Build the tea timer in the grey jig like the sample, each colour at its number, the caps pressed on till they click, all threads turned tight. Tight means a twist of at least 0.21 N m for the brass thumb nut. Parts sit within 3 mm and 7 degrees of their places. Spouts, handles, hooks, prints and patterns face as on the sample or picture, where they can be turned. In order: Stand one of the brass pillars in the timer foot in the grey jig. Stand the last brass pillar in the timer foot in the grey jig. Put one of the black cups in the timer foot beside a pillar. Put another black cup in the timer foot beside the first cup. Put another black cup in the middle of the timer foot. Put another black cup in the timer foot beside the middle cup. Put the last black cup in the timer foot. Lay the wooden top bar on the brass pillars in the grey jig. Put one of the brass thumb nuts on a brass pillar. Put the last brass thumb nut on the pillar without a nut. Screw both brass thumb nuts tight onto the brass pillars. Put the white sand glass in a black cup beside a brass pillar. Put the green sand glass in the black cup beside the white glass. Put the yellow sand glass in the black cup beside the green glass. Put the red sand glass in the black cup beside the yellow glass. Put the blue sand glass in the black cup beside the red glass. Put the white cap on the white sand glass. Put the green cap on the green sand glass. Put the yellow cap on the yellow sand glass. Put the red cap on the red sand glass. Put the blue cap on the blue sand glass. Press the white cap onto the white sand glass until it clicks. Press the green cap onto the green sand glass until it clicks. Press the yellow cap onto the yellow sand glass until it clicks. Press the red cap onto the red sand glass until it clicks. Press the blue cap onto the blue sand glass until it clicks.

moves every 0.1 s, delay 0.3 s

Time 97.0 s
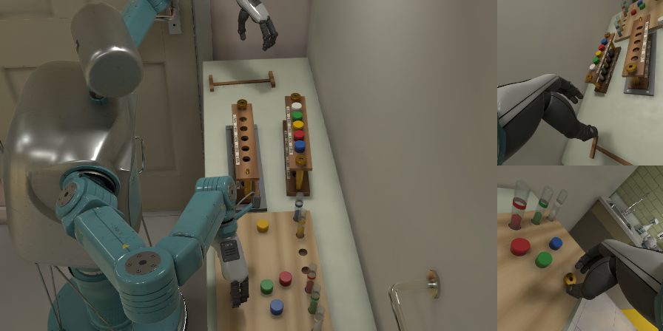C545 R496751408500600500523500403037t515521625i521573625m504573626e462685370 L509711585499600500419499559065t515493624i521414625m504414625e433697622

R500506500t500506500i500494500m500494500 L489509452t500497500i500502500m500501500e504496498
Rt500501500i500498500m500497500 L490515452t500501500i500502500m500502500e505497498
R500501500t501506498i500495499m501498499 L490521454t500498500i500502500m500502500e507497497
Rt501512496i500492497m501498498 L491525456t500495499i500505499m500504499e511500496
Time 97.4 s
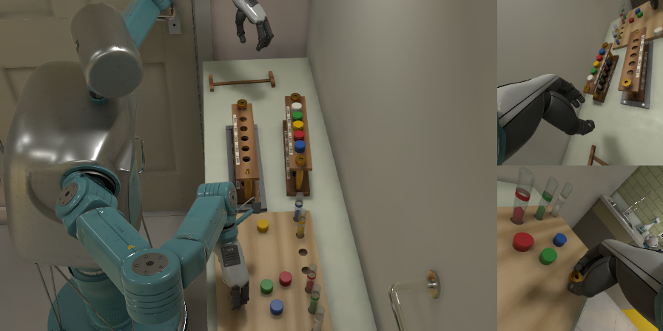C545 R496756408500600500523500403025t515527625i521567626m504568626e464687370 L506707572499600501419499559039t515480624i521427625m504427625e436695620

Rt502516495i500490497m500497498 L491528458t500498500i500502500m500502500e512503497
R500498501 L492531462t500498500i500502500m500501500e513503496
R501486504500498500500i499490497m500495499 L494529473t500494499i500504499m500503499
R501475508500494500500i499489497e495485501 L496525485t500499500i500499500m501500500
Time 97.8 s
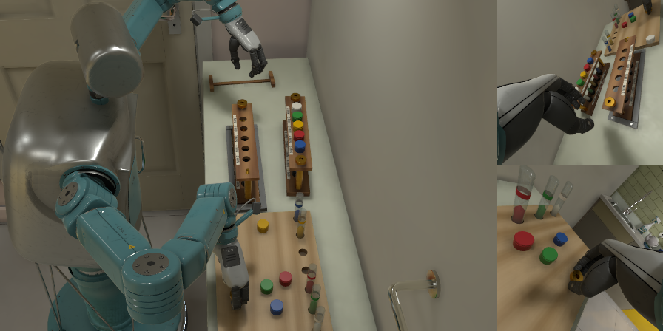C545 R496756408500600500523500403021t515529624i521565625m504566625e464687370 L502716553499600501419499559034t515478624i521430625m504429625e440693619

R501475515500488500500 L498515494m500499500
R501480520500483500500
R502483522500481500500
R502484523501481500500
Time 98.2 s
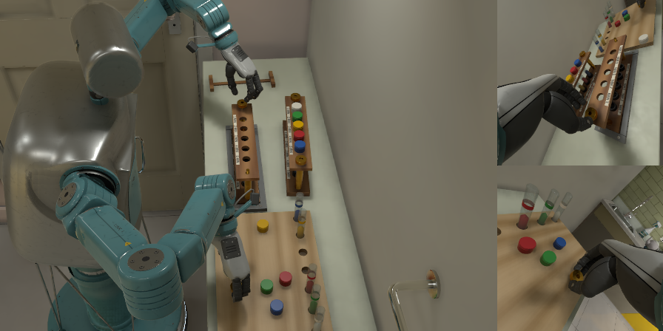C545 R497749411500600500529500404021t515529624i521565625m504565625e463684371 L500727543499600500420499559029t515475624i521431625m504431625e444695618

R502484523501481500500
R502484523500481500500
R502485523500481500500e500487507
R502486523500480500500
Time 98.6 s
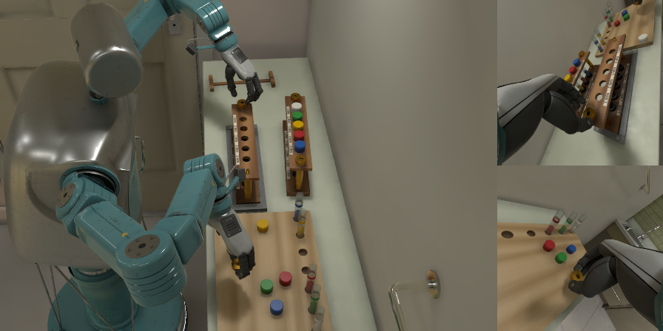C545 R497742420500600500554500416021t515529624i521565625m504565625e464679374 L500728542499600500420499559033t515477624i521429625m504429625e444696618

R502487523500481500500
R502488523500481500500
R502489523501481500500
R502489523501481500500
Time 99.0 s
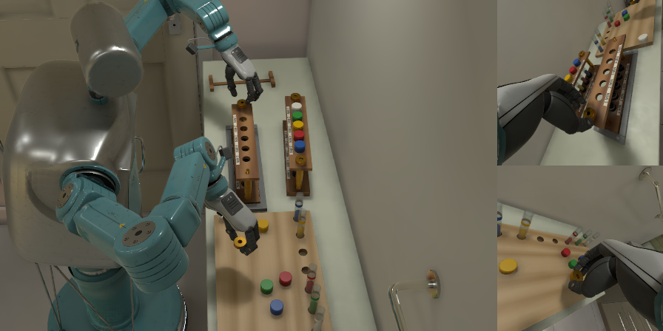C545 R498736430500600499575499434021t515529624i521565625m504565625e464674377 L500728542499600500420499559033t515477624i521429625m504429625e444695618

R502490522500481500500
R502492523500481500500
R502493523500481500500e501496504
R502493523501481500500e501497504
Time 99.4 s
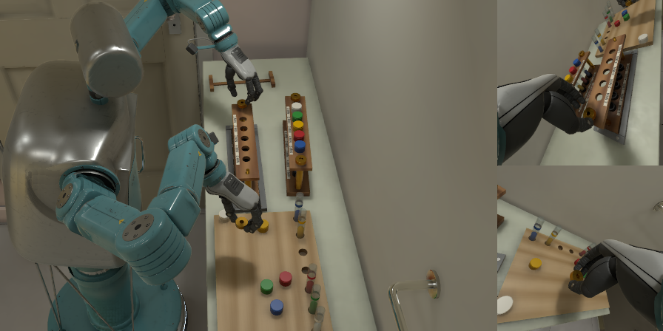C545 R499731440500600500591500458021t515529624i521565625m504565625e465672379 L500728542499600500420499559033t515477624i521429625m504429625e444696618

R502493523501481500500e502498503
R502494522500481500500
R502496522500481500500
R502497523500481500500
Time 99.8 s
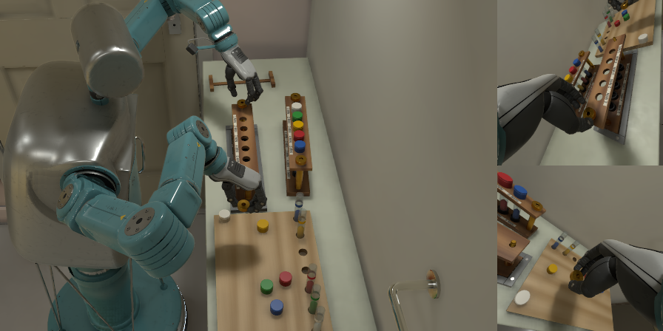C545 R500728450500600500599500485021t515529624i521565625m504565625e466670381 L500728542499600500420499559033t515477624i521429625m504429625e444696618

R502497523500481500500
R502497523501481500500
R502498523501481500500
R502499523500481500500e507501507
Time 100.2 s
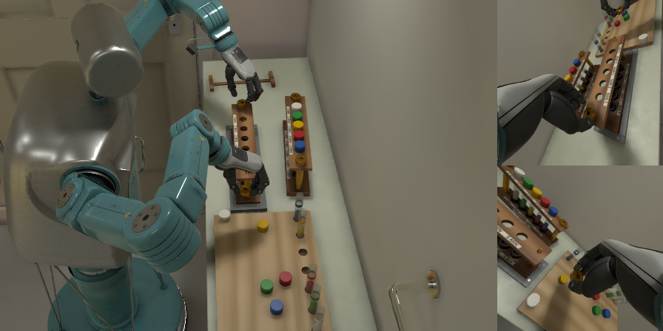C545 R501726459501600499599500513021t515529624i521565625m504565625e468671383 L500728542499600500420499559033t515477624i521429625m504429625e444696618

R501500523500481500500e507501508
R502500523501481500500e508503508
R502500523501480500500 L500500500
R502501522500481500500
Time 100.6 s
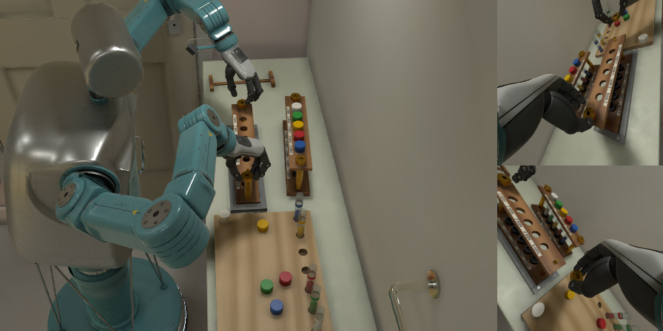C545 R502726469501600499592500540021t515529624i521565625m504565625e471672386 L500728542499600500420499559033t515477624i521429625m504429625e444696618

R501508518500485500500
R501513512500490500500
R500510505
R500504502
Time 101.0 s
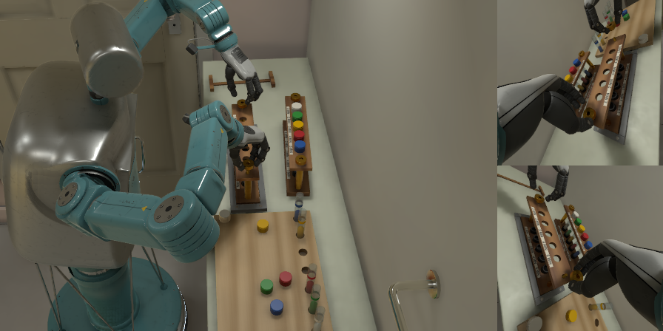C545 R503726479501600499577500564021t515529624i521565625m504565625e476673389 L500728542499600500420499559033t515477624i521429625m504429625e444696618

R500501500501500500500
R500500500
hold
R499501500
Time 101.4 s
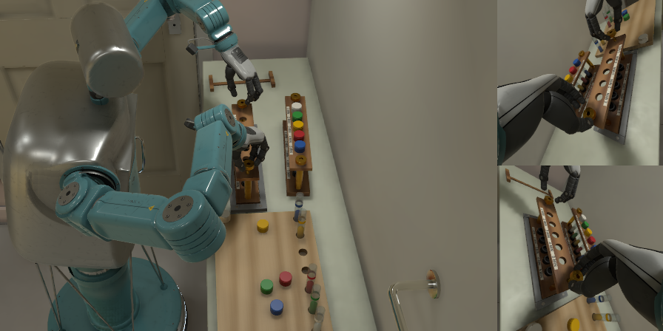C545 R503730481501600500573500568021t515529624i521565625m504565625e478675391 L500728542499600500420499559033t515477624i521429625m504429625e444696618

R499504499
R499507499
R499509500
R500507500t501507498i500494498m500498499
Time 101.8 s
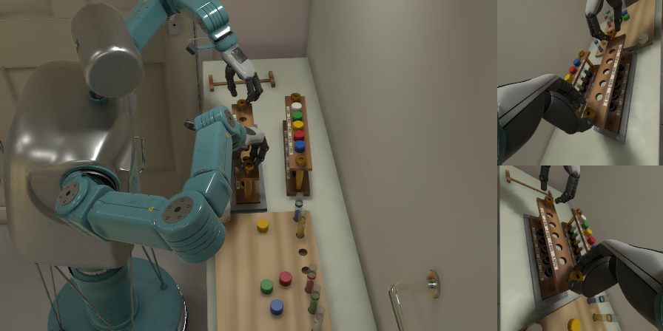C545 R503730481501600500573499568021t515529624i521565625m504565625e478676391 L500728543499600500420499559033t515477624i521429625m504429625e444696618

Rt499500500i500499500m500499500
Rt500499500i500501500m500501500
Rt500499500i500502500m500502500
Rt500498500i500502500m500503500
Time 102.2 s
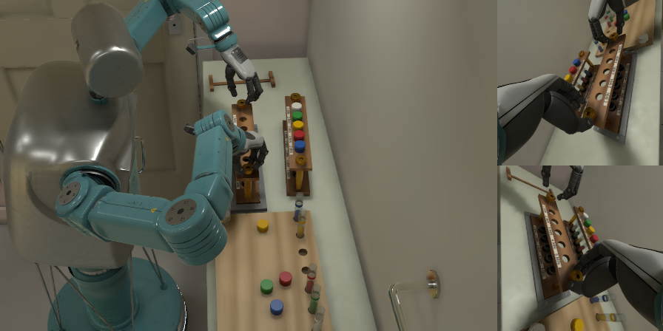C545 R503733481501600500573499568022t515528624i521565625m504565625e479677391 L500728543499600500420499559033t515477624i521429625m504429625e444696618

Rt500498500i500503500m500503500
Rt500496500i500504500m500504500
Rt500497500
hold
Rt500498500
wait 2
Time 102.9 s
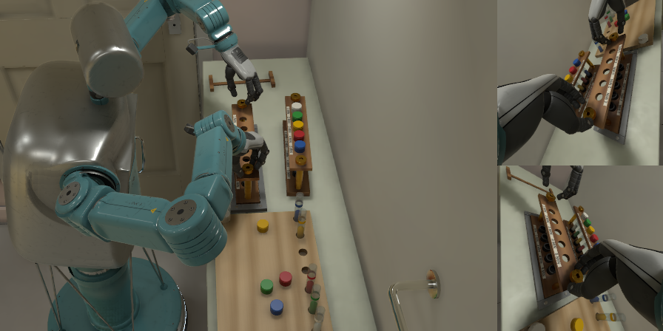C545 R503733481501600500573499568032t515524624i521571625m504571625e479677391 L500728542499600500420499559033t515477624i521429625m504429625e444696618

L500506500
R500500501500499501500t501502500i500497500m500497500 L500511500500501499500t500498500i500502500m500502500
Rt501504500i500495500m500495500 L501513501t500496500i500504500m500505500
Ri500495500 L501512501t500496500i500504500
R501500500t500504500i500495500m500496500 L500507500t500496500i500504500m500505500
Rt500503500i500497500 Li500502500m500501500
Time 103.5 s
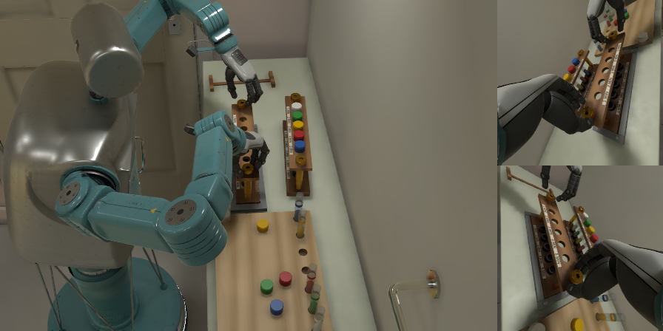C545 R503733481500600500573500569033t515523624i521571625m504571625e479677391 L500730542500600500420500560032t515476624i521429625m504429625e444697618

Rt500499500i500499500m501500500 L500500500t501489497i500507498m500503499
R500500500499502500500t500506499i499496499m500498499 L500500500500502500500t501488497i499508498
R500500500499512500500t501512497i499492497m500496498 L500500500500512500500t501492498i500505499m500502499
R500500500500525500500t501513496i499491497e501484517 L501500500500525500500t500492498i499506498
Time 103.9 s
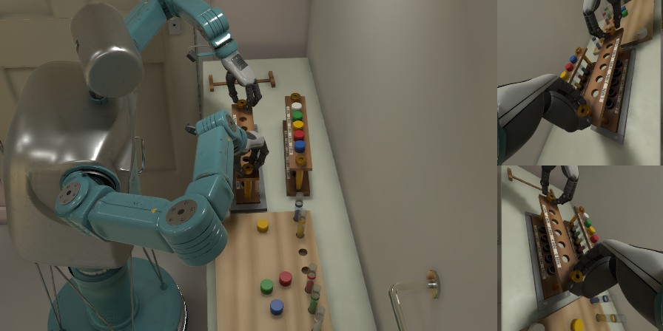C545 R503733481500600500572500569024t515527624i521565626m504565625e479678391 L500733543500600500420500560024t515473624i521433625m504435625e443698618

R500500500500538500500t501512497i500491498m500495499 L501500501500538500500t500491497i500507498
R500500500500547500500 L500500501500547500500e514504494
R501500500500551499500 L500500501500551500500t500490497i500508498m501502499
R501500500499552499500t502512497i499491497e503478553 L500500501500552500500t500488497i499509498m501503499
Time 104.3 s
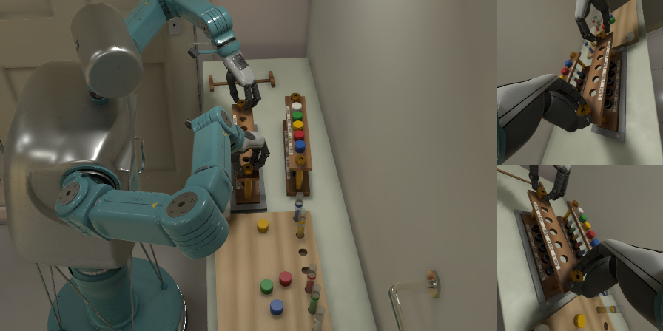C545 R503733481499600500583501555021t515528624i521564625m504565625e480674394 L500733543500600500432500573022t516471624i521434625m504435625e443699619

R501500500499552500500 L501500500500553500500t501486496i499511497m500504498
R500500500500552500500t502510498i499493498m500497499 L501500500500552499500e537501475
R500500499500552500500t502508498i499495498m500498499 L501500500500552499500i500512496m500506498
R500500500500550499500t502507498e500500540 L500499500501550499500i500511497m501505499
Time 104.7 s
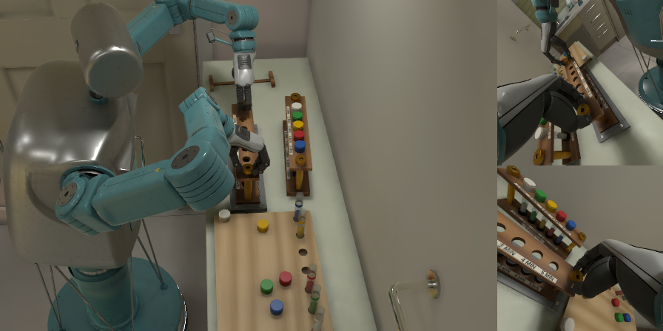C545 R503733481500600500599500487020t514528624i522564625m504564625e482665414 L500733543500600500496500600021t515470623i521434625m504435625e452701614

R500500500499543499500t502506499i499495499 L500499500501543500500
R499499500500530500500t501505499i500496499m500499499e493494524 L500499500501531500500t500490497i499508498m500503499
R500500500500502500500t500502500i500499500m500499500 L500500500500503500500t500497499i499503499m500501499
R500500500500474500500t499500500i500501500m500501500e494490487 L499500500500474499500t500501500i500499500m499500500e484498517
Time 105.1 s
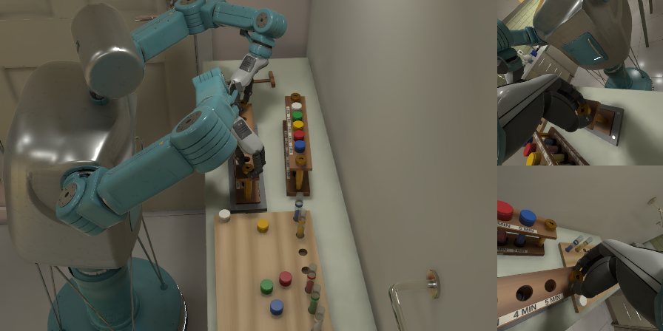C545 R503733481500600500564500423021t515528624i521564625m504564625e482663432 L500733543500600500565500576020t516470623i522434625m504435624e467702603

R499500500500455500500t500499500i500501500m500501500 L499500500500455499500t500501500m500499500
R499500500501447500500t500498500i500502500m500502500 L500500500500447500500t501501500i500498500m500498500
R499500500501444500500t500498500i500502500m500503500 L500500500500443501500t501501500i500498500e460497531
R499500500500443500500t500498500i500502500e499509446 L500500500500443500500t501501500m500498500
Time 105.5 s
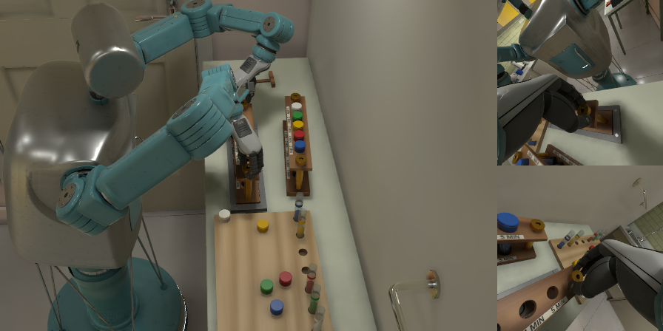C545 R503733481500600500557500418023t515527624i521565625m504564625e480660435 L500733543500600500572500570022t515471624i521434625m504435625e469702601

R499500500500443500500i500502500m500503500 L499499500499443499500i500499500m500499500
R499500500500443501500i500502500e497524442 L499500499499443499500
R500500499500445501500 L500500499499445500500t500501500m500499500
R500500499501448501500 L500499499499448500500
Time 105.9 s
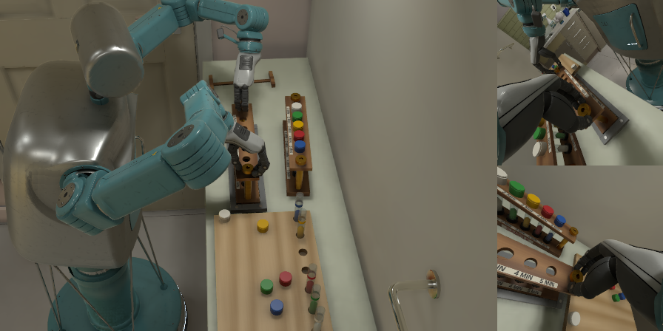C545 R503733481500600500599500484027t515525624i521568626m504567625e480662416 L500733543500600501500499600026t515473624i522431625m504433625e453700614

R500500499501451500500e496527466 L500499499499450500500t500502500
R501500499501453500500 L501500500499452500500m500499500
R501500500500454500500e508534487 L501500500499453500500e519482489
R501500500500453500500e517547497 L501500500499453500500t500502500
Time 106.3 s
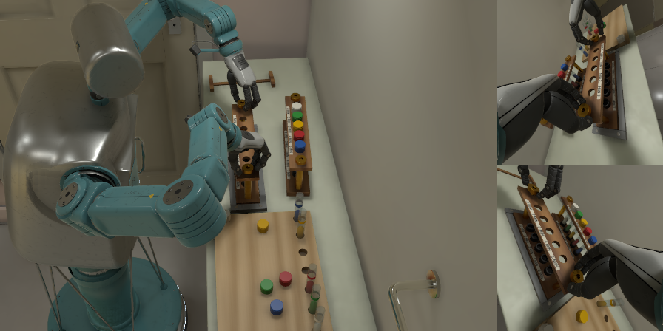C545 R503733481499600499580501560030t515525624i521569626m504569625e478673394 L500733543500600501429499570028t515473624i522431625m504431625e443698619

R501500499500452500500e520550505 L501500499500452500500t500501500
R501501498500449500500 L501500499500449500500t500501501
R501501499500445500500t500502500i500497500m501498500 L501499499500445500500t500500501i500501500m500501500e538469459
R500500500500443500500t500505500i500495500m501495500 L501500500500443500500t500497500i500504500m500504500e528455452
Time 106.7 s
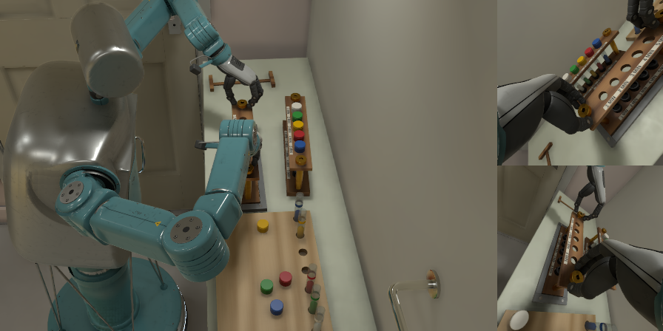C545 R503733481500600500525501597030t515524624i521570626m504569625e481687388 L500733543500600500400500509030t515475624i522431625m504431625e450692614

R500500501501443500500 L501500500501444500500t500495500e517447447
R500500500501448500500t501507499i500496499m500498500 L500500500501449500500t500498500i500501500m500501500e506449450
R500500500500458499500t501514496i499491497m500497498 L500499501500458499500t500493499i499503499m500501500e501463460
R500500501499488499500t501518495i499489496m500496498 L500499501499487499500t501485496i499508498m500503499
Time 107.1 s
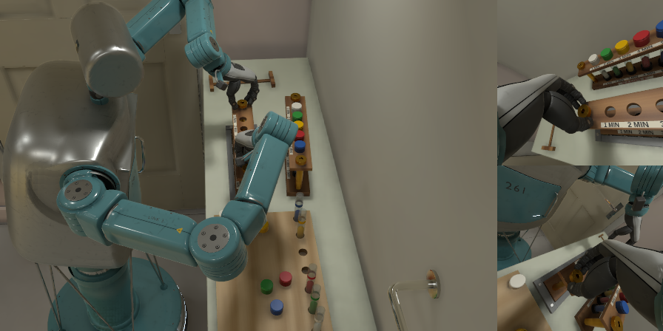C545 R503733480499600499450500587026t515526624i521567626m504567625e490699398 L500733542500600500423500436029t515475624i522432625m504432625e464679597

R500500501499521499500t500515495i499491497 L500500500500520500500t502478493i499513496m501506498e489496512
R500500501499543499500t500514496 L499500500500544500500t502480494i500511497
R499500501499553499500i500492498 L499500500500554500500i500511497
R500500501499556499500e480488458 L499500501500557500500t501483495
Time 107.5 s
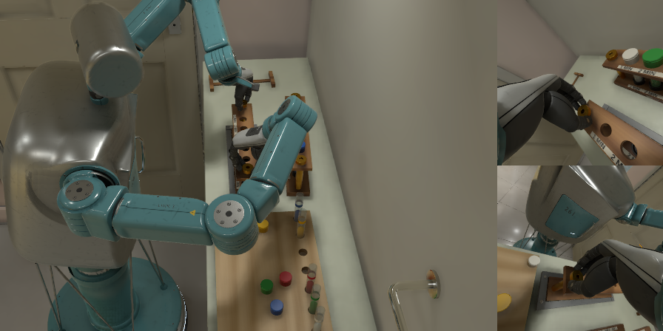C545 R503733480499600500413499549020t516529624i521564625m504565624e495701411 L501733543500600500466500406023t515472624i521435625m504434625e465664582

R500500501500556500500t501513496 L500500501500558500500t501485496i499509498m500504499
R500500501501554500500t501512497i499493498e479475472 L500500501500555500500t501486496
R500500500501550500500t501511497 L500500501500552500500t501487497i499508498m500503499
R500500500500548500500m500497499e487470493 L499500501500550499500t500489497i499507498m500502499
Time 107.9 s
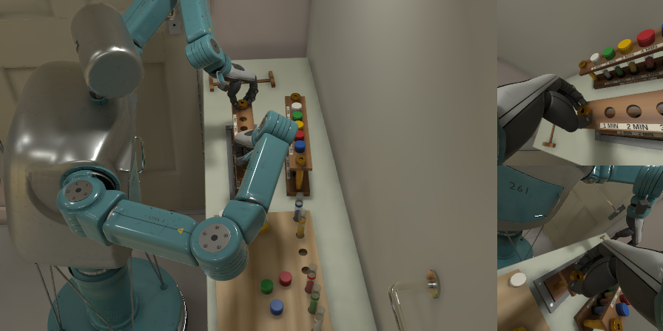C545 R503733480500600499466501594020t515529624i521564625m504565624e488699395 L500733542500600500414500450021t516471624i522436625m505435624e456668598

R500501500500548501500 L500500501500549499500t500490497i500506498
R500501500500548500500t501510497i500493498 L500500501500549499500t499492498i500505499
R501501500500548500500e503474522 L500501501499548500500i500506498
R502500500499548500500m500496499 L501500501499548499500
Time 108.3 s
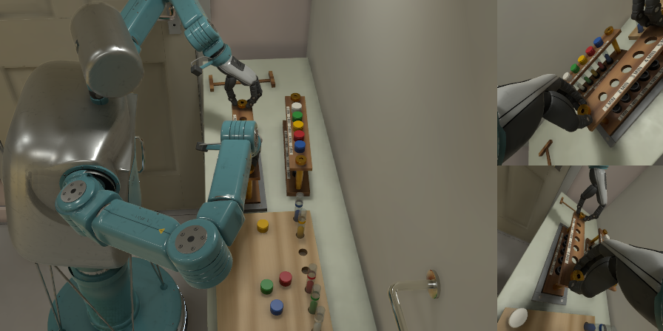C545 R503733481500600500538500592020t515530624i521565625m504566625e481688387 L500733543499600500403499523021t516471624i521435625m504435625e444682614

R501500499499551500500 L501500502500551499500e517521499
R501500499500555500500t501511497 L501500502500555499500
R501501500500557500500e503473557 L501500502500557500500t499490497i499508498
R501501500499557500500 L501500501500558500500
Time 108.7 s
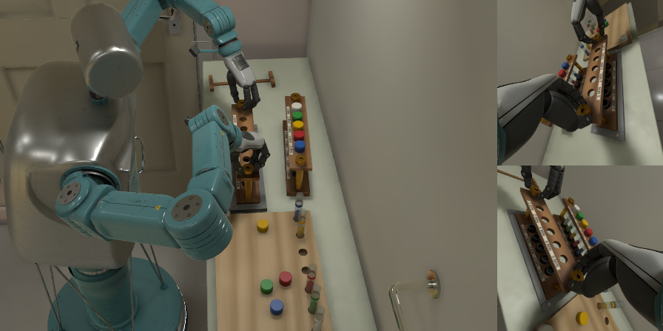C545 R503733481500600500588500547020t515530624i522564625m504566625e482677396 L500733543499600500439499579022t516471624i522435625m504435625e441690618

R501500499499557500500e500487554 L501500501500558500500m500504499
R500500499500557500500 L501500501500558500500
R500500499500552499500e494492541 L501500500500553500500i500509498e535499468
R500501499499546500500e491490534 L501500500500546500500e527494472
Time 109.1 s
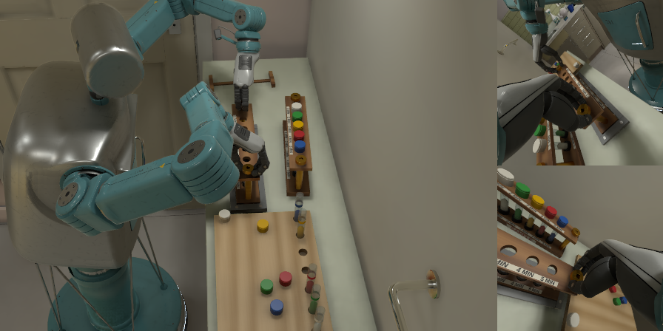C545 R503733481499600500595501468020t515530624i522565625m504565625e484667418 L500733543500600501515499599021t515470624i521434625m504434625e454695612

R500500499500530500500 L500500500500530499500
R500500499500513500500e496496509 L500500500501513500500t501494498i499506498m500503499
Lt501495499
R499500500 Lt501494499
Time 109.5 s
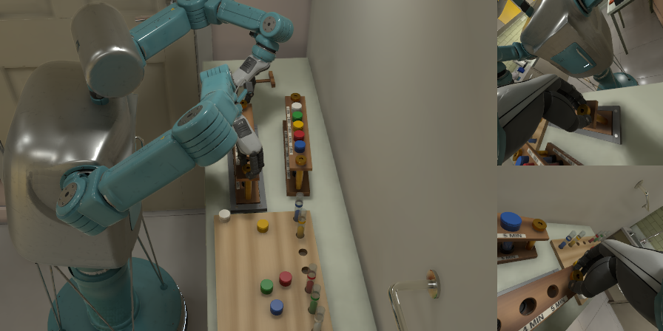C545 R503733481500600500547500412020t515529624i522564625m504565625e482663436 L500733543500600500580500561021t515470624i522435625m504434625e469694599

Lt501492498
R499500500501495500500t500507498i499496499m500498499 L500500500500496499500t501494499i500504499m500502499
R499500500501484500500t500502500i500499500m500499500 L500500500500484499500t500499500i500501500m500501500
R499500500500470501500t500499500i500501500m500501500 L500500501500471499500t500501500i500499500m500499500e482498519
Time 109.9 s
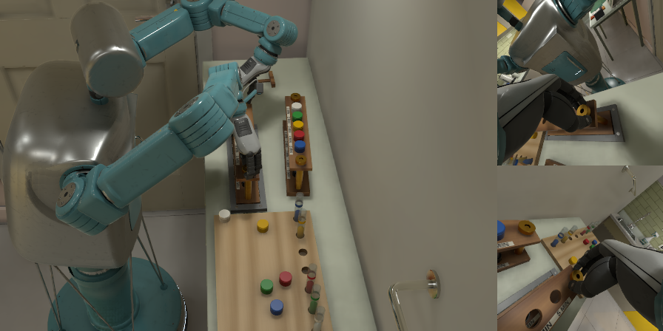C545 R503733481500600499536499407020t515529624i522564625m504565625e481662439 L500733543500600500586500551022t514471624i521435625m504434625e471694597

R499500500500458501500t499499500i500501500m500502500 L500500500500458500500t500502500i500499500m500498500
R500501500501450500500t499498500i500502500m500503500 L500500500499450500500t500503500i500498500m500498500
R500500500501447500500t499498500i500502500m500503500e499501455 L500500500499447500500i500498500m500498500e462500530
R499500500501447501500 L500500499500447500500
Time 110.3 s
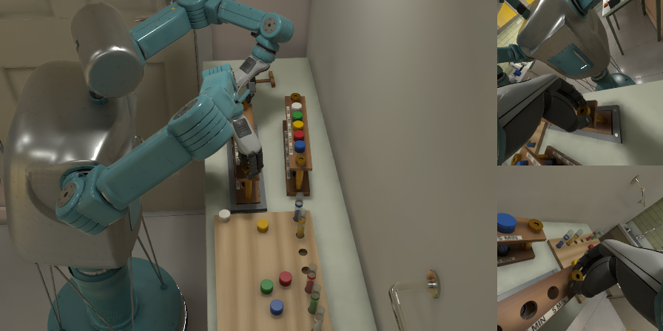C545 R503733481500600499555500416022t516528624i522566625m504565625e481661435 L500733543500600501573499568023t514471624i521434625m504433625e467694601

R499500500501447501500 L500500499500447500500
R499501500501448500500t500499500e497519447 L500500499499448499500
R499500500500450500500t500499500i499501500m500501500 L500500499499449499500e471493512
R499499500500451500500t500498500 L500499499499451500500
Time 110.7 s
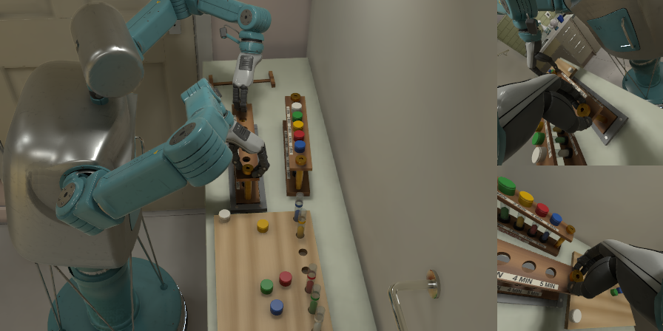C545 R503733481499600500597500476027t515526624i522568625m504568625e481662417 L500733543500600501508499600028t514474624i522431625m504431625e453693613

R500500499500452500500 L500499499499452500500t501501500
R501501499501452500500i500501500 L500500499499452500500
R501500499501453500500 L501500500499452500500t501502500
R501499500500454500500e507533489 L501500500499453500500e518478484
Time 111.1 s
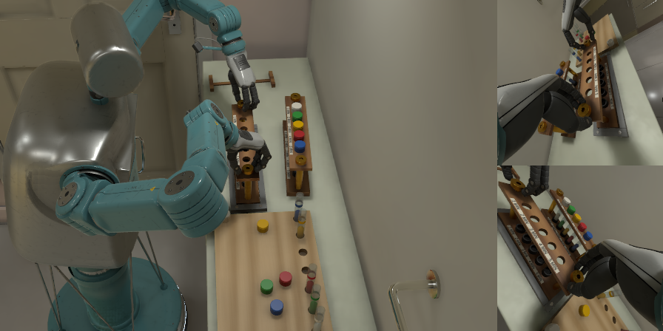C545 R502733481500600499588501548029t515525624i521569625m504569625e479671397 L500733543500600501439499579029t514474624i521431625m504431625e441691618

R500500500500452500500e515542499 L501500499500452500500i500499500
R501501499500449500500 L501500499500449500500
R501501499500447500500 L502500500500447500500
R500500500500447500500 L501499500500447499500e534471457
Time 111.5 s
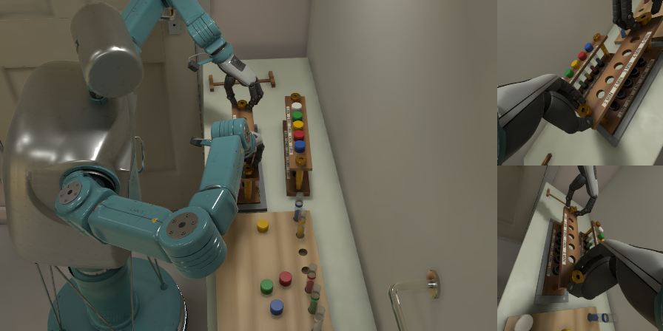C545 R503733481500600500539500592031t515524624i521570625m504569625e480684387 L500733543500600500403500522030t515476624i521431625m504431625e444685615

R500500500500447500500t500504500i500496500m500496500 L501500500500447500500t500496500i500505500m500505500
R500500500501447500500 L500500500500447500500e525478455
R500500500501451500500t500504500i500496500 L500501500500452500500e516478459
R500500500500459499500t500501500i500499500m500501500 L501499500500460499500i500501500m500499500e509481465
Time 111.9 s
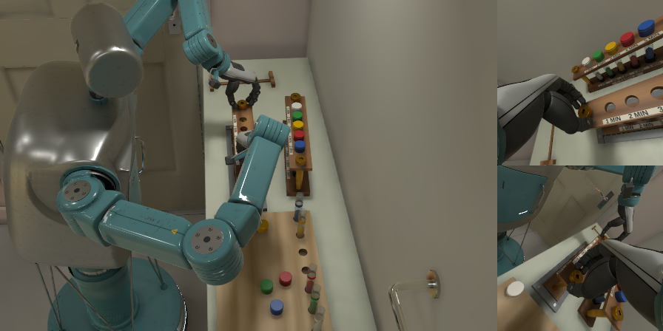C545 R503733480499600499466500594031t515524624i521570625m504569625e488697395 L500733543500600500413500450031t515476624i521430625m504431625e458673599

R500500501499482499500t501509498i499495499m500499500 L501499500500482500500t502491498i499504499m500501499e500485481
R500501501499512499500t501518495i499490497m501496499 L500500500500512500500t502484495i499508497m501503498
R499501500499537499500t501521493i499488496m501494498e490496467 L499500500500537500500t502484495i499509497
R499500500499550499500i500487496m500494498 L499500500500550500500t501484496i500510497m500505499
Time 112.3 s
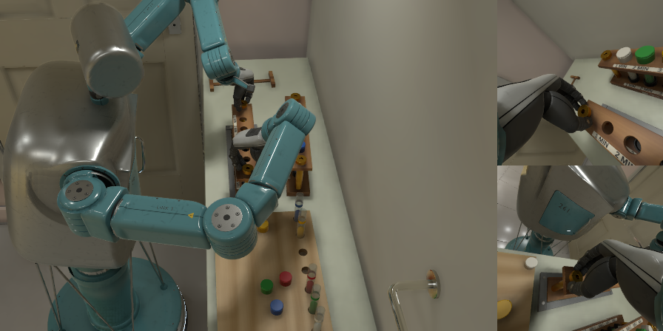C545 R503733480499600501413499550024t515526624i521566625m504566625e494700411 L501733542500600500465500406025t514474624i521435625m504435625e466664582

R499500501500555500500t503517495i500488496 L500500500500556500500t501484496m500506499
R500500501500557500500t503516496i499489497e478484460 L500500500500557500500i500511497
R500500501500555500500t503515496i499490497m500495499 L500500501500555500500i499509497
R500500500500551500500t503513497i499492498m501496499e480471479 L499500501499552500500t500486496i499507498m500504499
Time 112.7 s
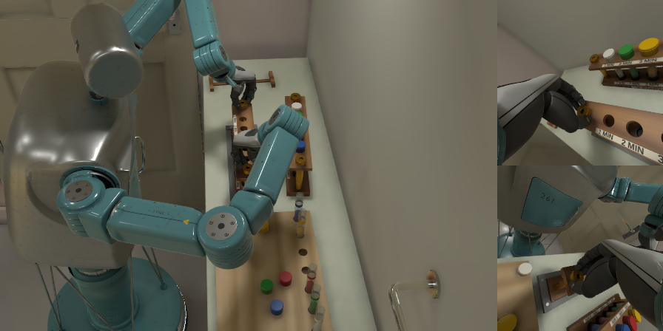C545 R503733480500600499440501580020t514530623i521564625m504565625e491699401 L500733542500600500431500427021t516471623i521436625m504435624e460664590

R500500500501549500500t502511497i500492498m501497499 L500500501499549500500t499489497i499506498m500503499
R500500500500548500500t502510497i499493498e489470499 L500500501500548500500t499491498i500505499m500502499
R500501500500548500500t502507498i499494498m500497499 L500500501500548500500t498493498i500504499
R501501500500548500500i499495499m500497499 L501500501499548500500
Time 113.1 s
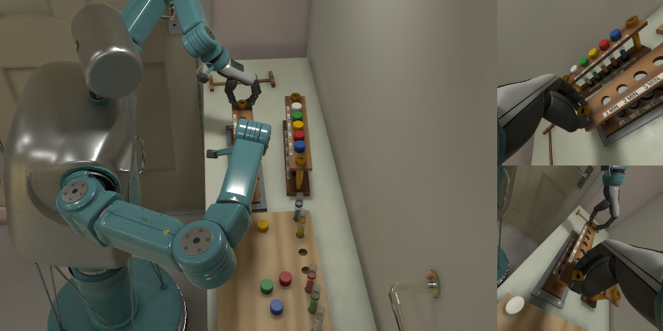C545 R503733481500600499515501599020t515530624i521565625m504565625e482690388 L500733542500600500400500498020t516471624i521436625m504436625e448677610

R501501500500548500500i500493498e504473529 L501500501499548500500t498493498m501502499
R501501500499550500500t502508498 L501500501499549500500e513522501
R501501500499553500500t501508498i499492498 L501500501499553500500i500505499
R501500500499556500500t501509498i499492498m500496499 L501500501499556500500t498491498i500506499
